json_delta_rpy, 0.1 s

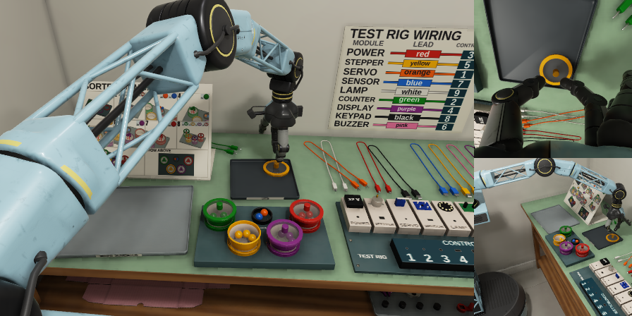R 927 -293 80, -1 0 -100, 98 20 -1, 28, tips 0 -27 176, 30 124 157, 0 24 178, -30 125 157. Camera -47 -240 679, 84 7 -54, 9 -100 1

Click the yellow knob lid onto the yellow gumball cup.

{"arm": {"position": {"x": 0.6, "y": 0.3, "z": -3.0}}}
